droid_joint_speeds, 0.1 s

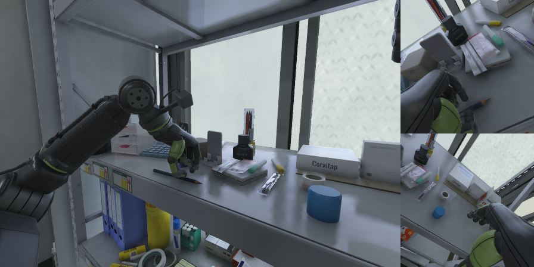R joints 165 -2 -92 41 -61 115 -131, 296 12 1551, 0 0 -100, 100 0 0, 96, tips 15 -12 123, 21 106 124, 4 106 125, -13 107 122, -28 104 102. L joints 142 69 -93 100 101 -97 41, 403 338 1332, 1 -15 -99, -100 -7 0, 8, tips 17 -29 107, 18 -60 107, 7 -44 67, -10 -41 61, -21 -40 55. Torso joints 464. Camera 94 60 1494, 78 61 -14, 62 -79 0

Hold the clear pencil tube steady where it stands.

[0.00, 0.00, 0.00, 0.00, 0.00, 0.00, 0.00, 0.00, 0.000, 0.000, 0.000, 0.000, 0.000, 0.000, 0.000, 0.000, 0.000, 0.000, 0.000, 0.000, 0.000, 0.000, 0.000, 0.06, -0.20, -0.02, 0.16, -0.27, -0.22, -0.03, 0.86, 0.000, 0.000, 0.000, 0.000, 0.000, 0.000, -0.010, 0.011, 0.024, 0.000, 0.011, 0.005, -0.001, 0.010, 0.015, 0.000]
